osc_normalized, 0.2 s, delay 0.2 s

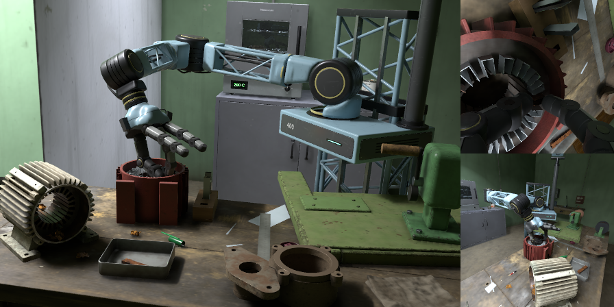R 641 60 116, -20 50 -84, -31 78 54, 10, tips 0 -17 176, 30 125 157, 0 16 178, -30 125 157. Camera 1069 1130 505, -48 -83 -28, -87 49 5

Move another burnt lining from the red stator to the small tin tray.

[-0.001, -0.001, 0.046, 0.000, 0.000, 0.000, 1.00, 0.000, 0.014, -0.008, 0.000, -0.035, 0.028, 0.000, -0.033, -0.010, 0.000, -0.034, 0.028]
